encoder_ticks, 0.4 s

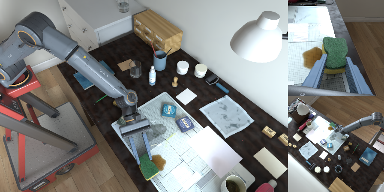R joints 56 45 90 -84 38 -62, 396 -752 40, -22 -77 -60, -96 28 0, 43. Torso joints 460. Camera 225 -997 876, 36 50 -79, 81 -59 -1
2685,2559,3068,1092,2483,1346,43,460

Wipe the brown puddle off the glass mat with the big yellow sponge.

2659,2612,2991,1134,2503,1313,42,460
